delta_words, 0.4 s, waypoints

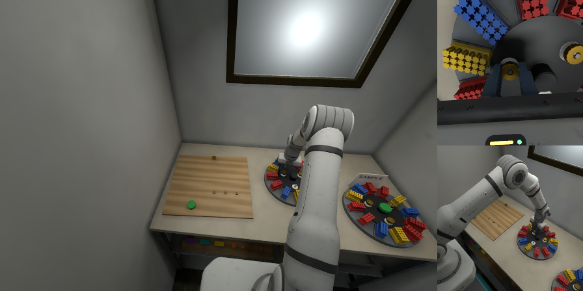R 367 753 604, 1 100 0, 96 -1 -27, 24. Base. Camera 807, 0 67 74, 100 0 0

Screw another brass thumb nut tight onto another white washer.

R left 1 up 1 cw 56 tipleft 1 close 8
